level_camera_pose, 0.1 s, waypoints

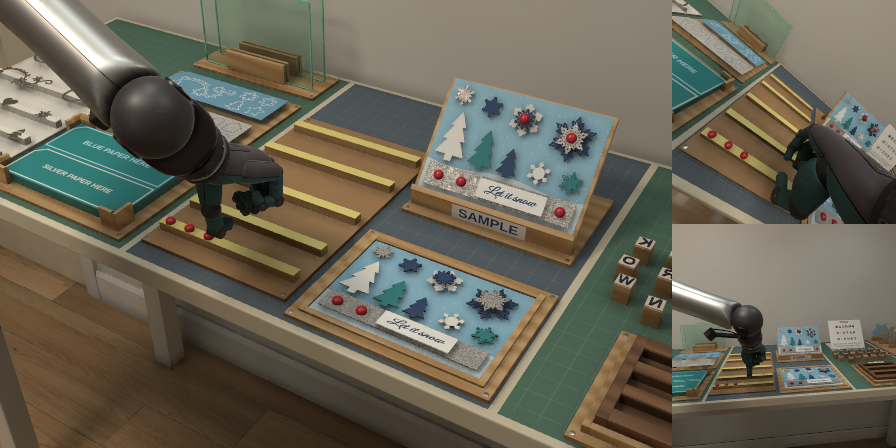R -123 589 831, 3 100 4, 54 -4 84, 9, tips 17 30 106, 18 64 108, 6 44 74, -10 40 66, -22 39 60. Base. Camera 644, -1 58 81, 100 2 0
R469647458503600504554496584009t500500500i500500500m500500500r500500500l500500500 B500500500

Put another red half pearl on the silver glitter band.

R461650465503600505554494584009i501499500m500500499 B499500500
